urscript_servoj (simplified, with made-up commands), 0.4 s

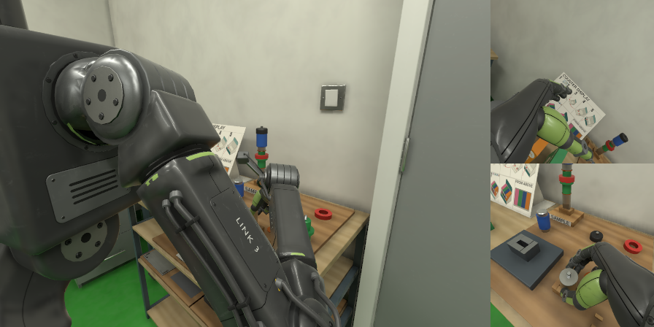R joints -12 38 4 128 -132 63 -143, 389 -222 883, 5 54 -84, 99 -10 0, 31, tips 15 24 124, 24 70 126, 7 70 125, -10 40 66, -21 39 60. L joints 10 47 34 135 69 -70 86, 429 298 1220, 53 -81 -25, -84 -54 -3, 96, tips 15 12 123, 21 -106 124, 4 -106 125, -13 -107 122, -28 -104 102. Torso joints 444. Base. Camera -175 -440 1213, 88 38 -29, 39 -92 -1
right: servoj([-0.2118, 0.6568, 0.0745, 2.2320, -2.2989, 1.1043, -2.4946])
right: rq_move(173)
right: set_thumb([0.015, 0.024, 0.124])
right: set_index([0.024, 0.070, 0.126])
right: set_middle([0.007, 0.070, 0.125])
right: set_ring([-0.010, 0.040, 0.066])
right: set_little([-0.021, 0.039, 0.060])
left: servoj([0.1774, 0.8272, 0.5894, 2.3533, 1.2102, -1.2273, 1.4933])
left: rq_move(0)
left: set_thumb([0.015, 0.012, 0.123])
left: set_index([0.021, -0.106, 0.124])
left: set_middle([0.004, -0.106, 0.125])
left: set_ring([-0.013, -0.107, 0.122])
left: set_little([-0.028, -0.104, 0.102])
set_torso([0.444])
set_base([0.000, 0.000, 0.0000])

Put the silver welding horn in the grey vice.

right: servoj([-0.2115, 0.6569, 0.0745, 2.2321, -2.2987, 1.1051, -2.4942])
right: rq_move(221)
right: set_thumb([0.017, 0.047, 0.118])
right: set_index([0.022, 0.057, 0.122])
right: set_middle([0.006, 0.060, 0.121])
right: set_ring([-0.010, 0.040, 0.064])
right: set_little([-0.021, 0.039, 0.057])
